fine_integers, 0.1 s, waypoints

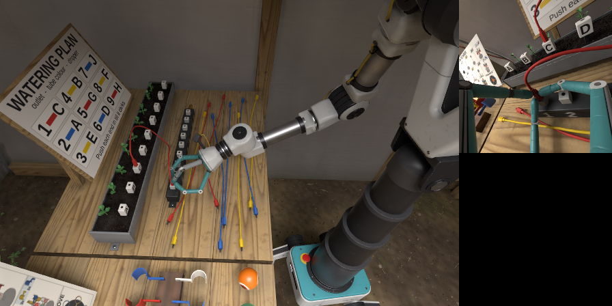R 617 -177 56, 88 31 -36, -18 -48 -86, 11, tips 0 -12 164, 14 6 167, -9 3 164. Base. Camera 473 331 786, -8 -65 -76, -99 11 1
61669,-17682,5564,-19210,8434,-10489,1130,0,-1207,16409,1376,552,16693,-867,321,16376,0,0,0

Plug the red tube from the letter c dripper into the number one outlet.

61681,-17689,6135,-19053,8460,-10567,1412,0,-1469,16413,1486,506,16680,-1015,368,16369,14,35,0
